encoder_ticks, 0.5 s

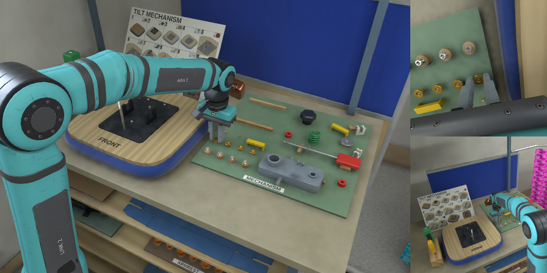R joints 52 3 110 0 67 -8, 430 -476 31, 0 0 -100, 70 71 0, 19. Base. Camera -415 -235 739, 76 -18 -63, -25 -97 -1
2642,2084,3300,2050,2806,1959,19,0,0,2048

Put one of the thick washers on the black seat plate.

2610,2050,3276,2049,2864,1991,16,0,0,2048
